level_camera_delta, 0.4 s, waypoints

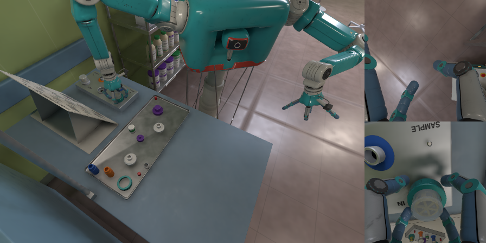R -316 665 642, 1 100 -1, 8 -1 -100, 64, tips 0 -39 123, 39 0 123, 0 38 123, -39 0 123. L 581 585 483, 34 92 -20, -59 4 -81, 36, tips 0 25 124, 96 0 108, 0 -24 123, -96 0 108. Base. Camera 1578, 3 81 59, 100 -3 0

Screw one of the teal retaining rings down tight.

R501500500499400500501t500500500i500500500m500500500 L500500500500500500501i499500500m500499500
